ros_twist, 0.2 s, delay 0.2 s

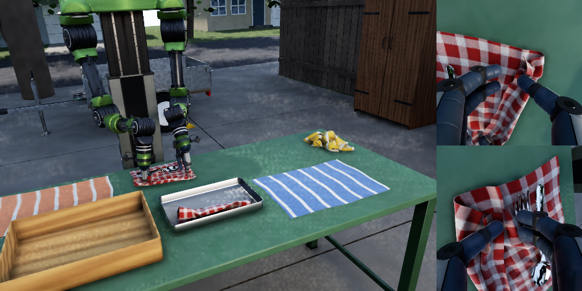R 500 -75 22, -45 0 -89, -87 24 43, 17, tips 0 -16 144, 12 18 147, -12 18 147. L 539 95 39, 0 0 -100, 100 9 0, 19, tips 0 19 146, 12 -18 147, -12 -18 147. Base. Camera 1791 -231 673, -86 33 -39, 38 92 -5

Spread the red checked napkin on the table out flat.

right_twist: {linear: {x: 0.036, y: -0.007, z: -0.002}, angular: {x: 0.02, y: -0.21, z: 0.00}}
right_gripper: {position: 0.023}
right_thumb: {thumb_x: 0.000, thumb_y: -0.005, thumb_z: 0.002}
right_index: {index_x: 0.000, index_y: 0.000, index_z: 0.000}
right_middle: {middle_x: 0.000, middle_y: 0.000, middle_z: 0.000}
left_twist: {linear: {x: 0.003, y: 0.002, z: -0.019}, angular: {x: 0.01, y: 0.07, z: 0.00}}
left_gripper: {position: 0.020}
left_thumb: {thumb_x: 0.000, thumb_y: 0.000, thumb_z: 0.000}
left_index: {index_x: 0.000, index_y: 0.000, index_z: 0.000}
left_middle: {middle_x: 0.000, middle_y: 0.000, middle_z: 0.000}
cmd_vel: {linear: {x: 0.000, y: 0.000}, angular: {z: 0.00}}
